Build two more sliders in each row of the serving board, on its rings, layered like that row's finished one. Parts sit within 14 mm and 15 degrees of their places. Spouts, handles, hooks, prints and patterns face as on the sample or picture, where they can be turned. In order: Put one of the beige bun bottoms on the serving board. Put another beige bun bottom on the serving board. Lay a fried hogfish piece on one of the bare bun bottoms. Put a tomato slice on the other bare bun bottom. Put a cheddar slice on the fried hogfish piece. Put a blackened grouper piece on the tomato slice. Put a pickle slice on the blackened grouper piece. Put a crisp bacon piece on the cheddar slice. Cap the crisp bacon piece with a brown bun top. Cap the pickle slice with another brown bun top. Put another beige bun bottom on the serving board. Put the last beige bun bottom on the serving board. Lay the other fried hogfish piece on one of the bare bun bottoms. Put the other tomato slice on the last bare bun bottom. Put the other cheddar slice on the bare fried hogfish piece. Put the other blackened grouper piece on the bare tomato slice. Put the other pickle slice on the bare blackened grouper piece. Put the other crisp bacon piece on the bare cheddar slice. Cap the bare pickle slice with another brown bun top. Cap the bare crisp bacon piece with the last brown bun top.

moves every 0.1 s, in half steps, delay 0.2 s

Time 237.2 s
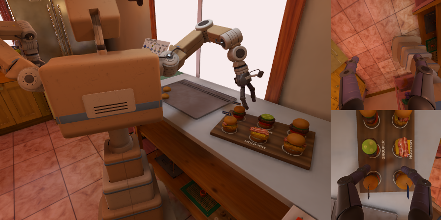C529 R594603453530592474434500425073t500455646i500545646e545531516 L325591499500600500597500525126t500575646i500426647e313511446

R467498601503494501500
R463500601501494502500
R460502600501496502500
R458506596503496501500e408510530
R457510597503494501500
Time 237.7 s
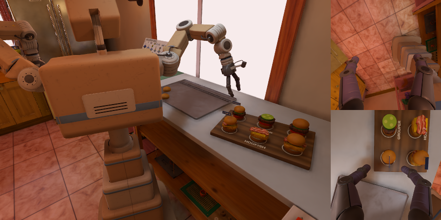C529 R585602478530592475437500422073t500455646i500545646e521533530 L325591499500600500597500525126t500575646i500426647e313511445

R455510594
R450514594501496502500
R447516595502494504500
R445516592504494503500
R443516588503494501500
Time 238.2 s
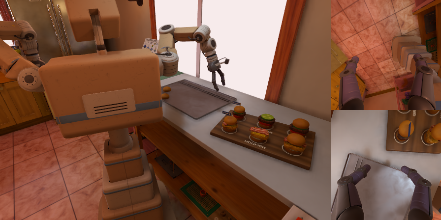C529 R571606508530593478441500419073t500455646i500545646e498538535 L325591499500600500597500525126t500575646i500426647e313511445

R441516587
R436516587501496502500
R436514583503494501500
R433514582504494503500
R430516579504494503500
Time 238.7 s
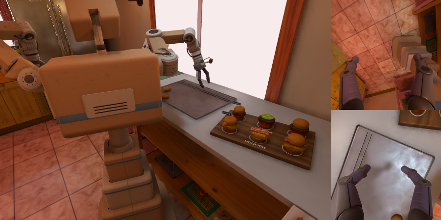C529 R556611530531593479445500417073t500455646i500545646e481542533 L325591498500600500597500525126t500575646i500426647e313511445

R428516576
R425516575501496502500e479490488
R425514573501494502500e488478488
R422514572504494503500e494482492
R418514569504496503500
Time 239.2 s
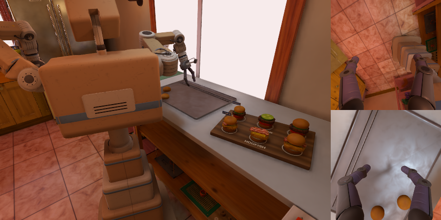C529 R536616551531593481449500414073t500455646i500545646e473540529 L325591498500600500597500525126t500575646i500426647e313512445

R418516565501496502500
R416516564501494502500
R417516561
R420520555504496503500
R427524547502496504500
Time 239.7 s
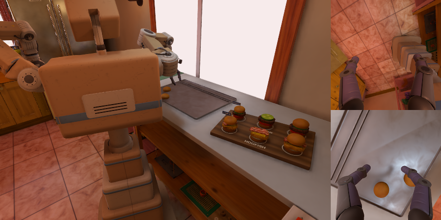C529 R510621572532593483453500412073t500455646i500545646e476541530 L325591498500600500597500525126t500575646i500426647e313512445

R445528534
R469528522503498501500
R488518508
R497504499501500502500
hold
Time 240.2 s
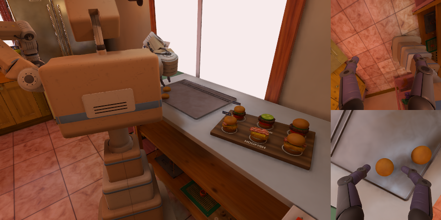C529 R497628581531594485455500411073t500455646i500545646e482547534 L325591499500600500597500525126t500575646i500426647e313512445

hold
hold
hold
R505500493
hold
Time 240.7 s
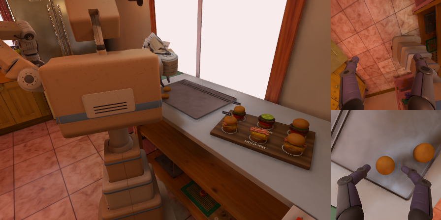C529 R497628581531594485455500411073t500455646i500545646e483547534 L325591498500600500597500525126t500575646i500426647e313512445

hold
R504498496
hold
hold
R502516495
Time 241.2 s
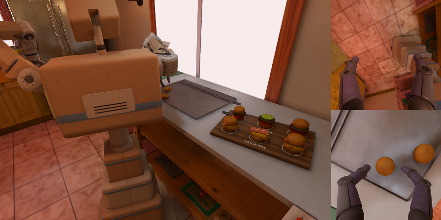C529 R498628581531594485455500411073t500455646i500545646e482547534 L325591498500600500597500525126t500575646i500426647e313512445

R503534496
R503540496
R503536496
R503526496
R503518496
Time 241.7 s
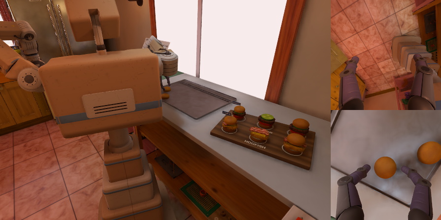C529 R498637581531594484455500411073t500455646i500545646e483552535 L325591498500600500597500525126t500575646i500426647e313512445

hold
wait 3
R500498496
hold
hold
hold
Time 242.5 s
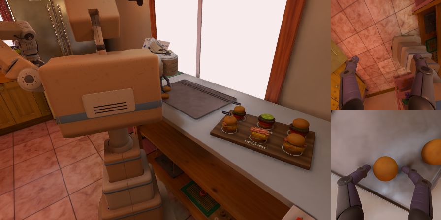C529 R498638581531594485455500411073t500455646i500545646e483554535 L325591498500600500597500525126t500575646i500426647e313512445

Rt500505500i500495500
hold
Rt500505500i500495500
Rt500505500i500495500
Rt500505500i500495500
R503498496t500505500i500495500
Rt500505500i500495500
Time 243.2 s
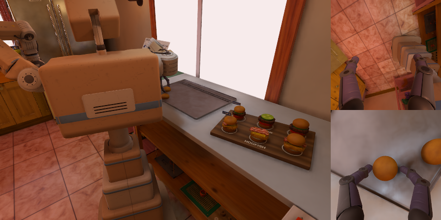C529 R498638581531594485455500411060t500462646i500539646e483554535 L325591498500600500597500525126t500575646i500426647e313512445

R503498496t500501500i500500501
Rt500503499i500495499
Rt500503499i500493499
R503490496t500504499
R503478496
R504458494t500505500
R508436489
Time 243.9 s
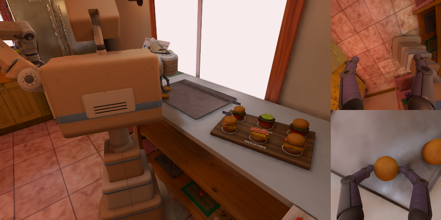C529 R498637581531594485455500411055t500465646i500537646e483553535 L325591498500600500597500525126t500575646i500426647e313512445

R528430480500498500500i500494500
R559440462
R581458447498498501500
R589472440
R593480436499498498500
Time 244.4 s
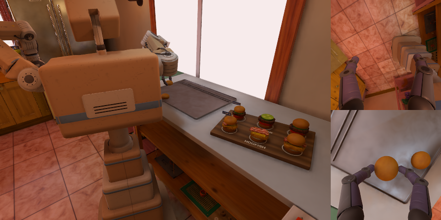C529 R506622576531594486456501410054t500466646i500536647e476541531 L325591498500600500597500525126t500575646i500426647e313512445

R592482434e488494493
R589484436t500505499i500493499e504494500
R591484432499498498500e512502505
R589484431
R587484428
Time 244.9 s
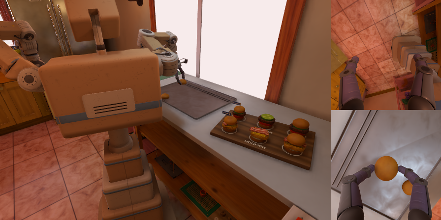C529 R531617559531594486457501410052t500467646i500535647e473540529 L325591498500600500597500525126t500575646i500426647e313511445

R584484427497498499500
R583482428
R581482424500498500500
R580482422500498500500
R577482422
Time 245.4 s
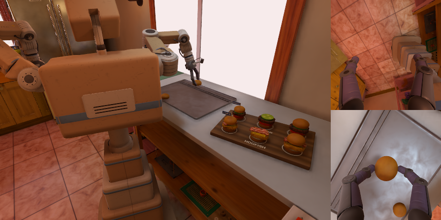C529 R554613540531594486459500409051t500467646i500535647e483540533 L325591498500600500597500525126t500575646i500426647e313511445

R575482418
R573484417499498498500
R569484419
R568482417500498500500
R568482413500498500500
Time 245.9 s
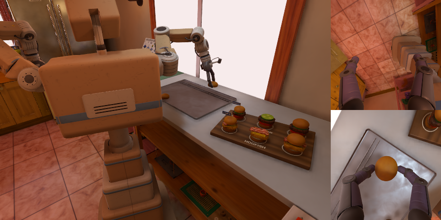C529 R576609517531594487460500408050t500467646i500534647e502537535 L325591498500600500597500525126t500575646i500426647e313512445

R564482413e580478481
R562482409499498498500
R559482408
R559482406499498498500
R557486407
